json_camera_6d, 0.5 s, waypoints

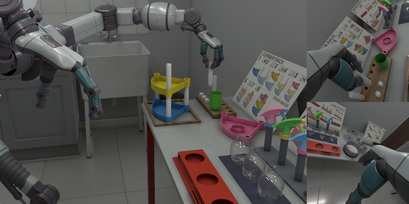R -192 7 744, 2 94 35, 94 10 -32, 119, tips 21 -14 152, 30 130 154, 6 130 155. L 286 -186 1653, 3 93 36, -82 -18 54, 11, tips 22 -41 153, 33 -72 154, 8 -72 154. Base. Camera 624, -1 -94 -35
{"right": {"position": [-0.192, 0.007, 0.744], "rotation": [0.336, -0.336, 0.880, 0.942, 0.104, -0.320], "gripper": 0.119, "thumb": [0.021, -0.014, 0.152], "index": [0.030, 0.130, 0.154], "middle": [0.006, 0.130, 0.155]}, "left": {"position": [0.286, -0.186, 1.653], "rotation": [-0.572, 0.309, -0.760, -0.820, -0.183, 0.543], "gripper": 0.011, "thumb": [0.022, -0.041, 0.153], "index": [0.033, -0.072, 0.154], "middle": [0.008, -0.072, 0.154]}, "base": [0.000, 0.000, 0.000]}

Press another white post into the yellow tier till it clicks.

{"right": {"position": [-0.192, 0.007, 0.744], "rotation": [0.336, -0.335, 0.880, 0.942, 0.104, -0.320], "gripper": 0.119, "thumb": [0.021, -0.014, 0.152], "index": [0.030, 0.130, 0.154], "middle": [0.006, 0.130, 0.155]}, "left": {"position": [0.207, -0.233, 1.574], "rotation": [-0.797, 0.225, -0.560, -0.603, -0.269, 0.751], "gripper": 0.000, "thumb": [0.024, -0.064, 0.145], "index": [0.031, -0.060, 0.150], "middle": [0.008, -0.059, 0.149]}, "base": [0.000, 0.000, 0.000]}
